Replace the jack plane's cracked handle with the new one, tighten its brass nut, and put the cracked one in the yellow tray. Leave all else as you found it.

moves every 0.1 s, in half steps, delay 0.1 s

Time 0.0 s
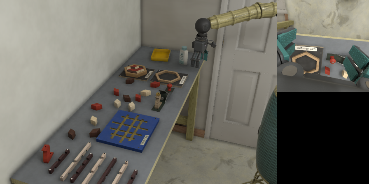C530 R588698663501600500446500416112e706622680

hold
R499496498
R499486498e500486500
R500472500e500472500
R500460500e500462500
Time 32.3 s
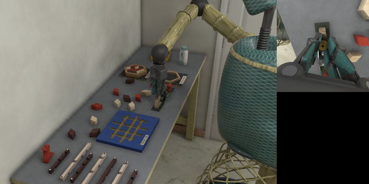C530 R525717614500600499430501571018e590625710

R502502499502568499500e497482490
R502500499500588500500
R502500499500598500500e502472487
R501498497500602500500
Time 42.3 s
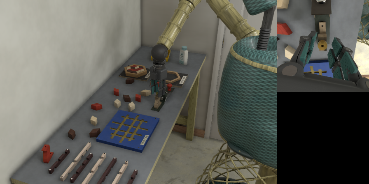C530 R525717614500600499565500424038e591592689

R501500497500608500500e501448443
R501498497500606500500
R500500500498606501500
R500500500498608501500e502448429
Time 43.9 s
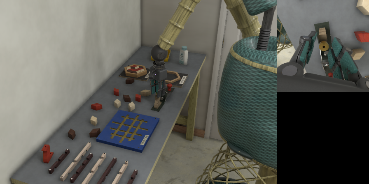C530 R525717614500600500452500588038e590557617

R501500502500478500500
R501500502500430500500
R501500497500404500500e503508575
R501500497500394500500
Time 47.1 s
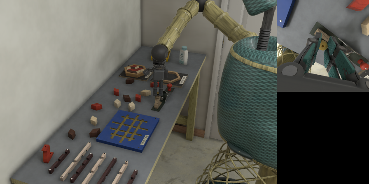C530 R525717613500600500498500600018e590619707

R500498500500410500500
R500498500500424500500e500520507
R500496500501456502500
R500496500501486502500
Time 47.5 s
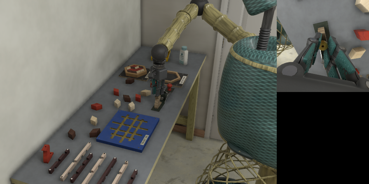C530 R525717614500600499435500576018e590624710

R500496500
hold
hold
R500476500
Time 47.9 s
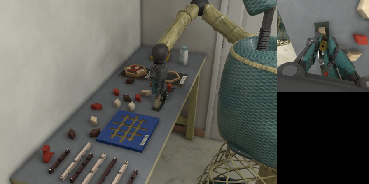C530 R525716614499600500431500572018e590624710

R499456505500504500500e514480501
R492454518500516500500e520484507
R485468534499528498500
R482484543499534498500
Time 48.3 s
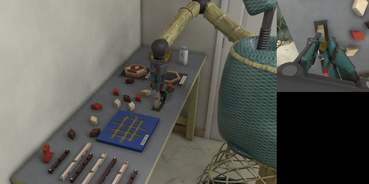C530 R524709616499600500435500576018e593621711

R480494544500536500500
R480498544501538502500
R480500544502538499500e518498510
R480500544500536500500e515504510
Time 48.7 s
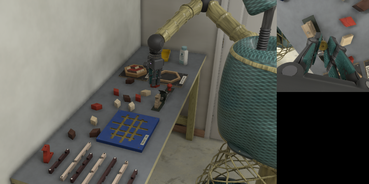C530 R519707627500600500461500592018e599619713

R480500544500536500500e514502508
R481498546500538500500e516498507
R481500546500538500500e516498507
R480500544501536502500e513498506
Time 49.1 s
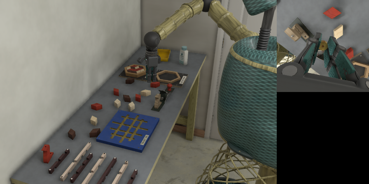C530 R516707636500600499485501599018e602620715

R480500544501536502500e512498505
R480498544500538500500e512496505
R480498544500538500500e509498504
R478498546500536500500e507500503
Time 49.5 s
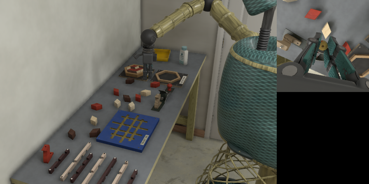C530 R510707647500600499517501598018e605619717

R480500544500536500500e507500503
R481498546500538500500e505498501
R481500546503538501500e505498501
R480510544503536501500
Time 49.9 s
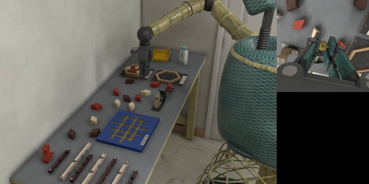C530 R507707656500600499541501591018e606619717

R481526542500534500500
R482556536500530500500
R487586529500524500500e484538507
R493598516501512502500e480548510
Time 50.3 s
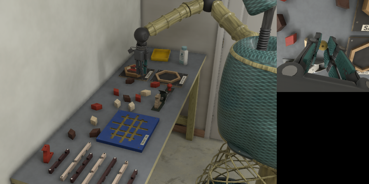C530 R502713665500600500563500577018e605621718

R499594505501504502500e481544507
R501572497e483534503
R501548497
R499522498
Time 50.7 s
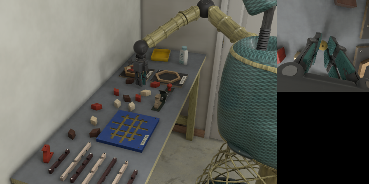C530 R502733667500600500568500573018e601631719

hold
hold
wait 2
R500500500
R500504500
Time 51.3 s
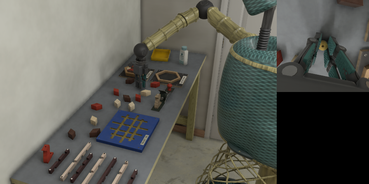C530 R501736667500600500568500573018e600632719

R500508500
R500510500
R500510500
R502512499
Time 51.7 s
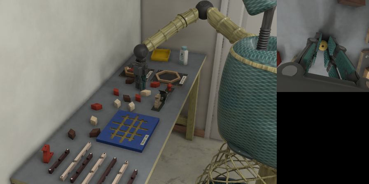C530 R501738667500600500568500573018e600633719

R502512499
R500500500
hold
hold
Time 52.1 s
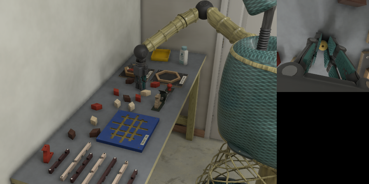C530 R501738668500600500568500573018e600633719

hold
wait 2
R502500499500500500518
R502496499
R499478498
